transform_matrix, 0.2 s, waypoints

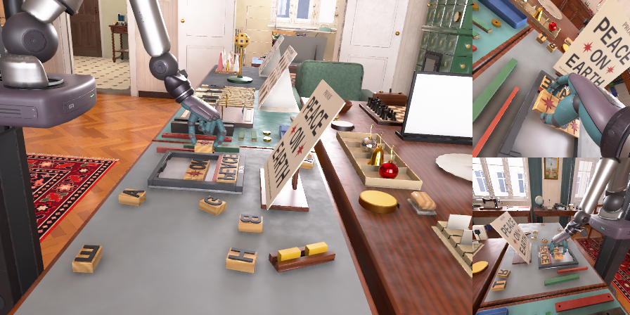R 456 137 74, 0 0 -100, 100 -4 0, 47, tips 15 15 125, 24 76 125, 7 76 125, -10 43 56, -22 42 51. Base. Camera 579 -901 434, -3 93 -36, 100 5 5
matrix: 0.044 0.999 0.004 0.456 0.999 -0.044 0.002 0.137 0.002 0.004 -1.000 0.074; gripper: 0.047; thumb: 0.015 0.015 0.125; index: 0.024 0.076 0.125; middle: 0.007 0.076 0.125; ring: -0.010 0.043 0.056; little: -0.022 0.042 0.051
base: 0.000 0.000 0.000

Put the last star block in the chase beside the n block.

matrix: 0.008 1.000 -0.003 0.449 1.000 -0.008 0.002 0.135 0.002 -0.003 -1.000 0.065; gripper: 0.032; thumb: 0.016 0.026 0.123; index: 0.023 0.071 0.124; middle: 0.006 0.070 0.123
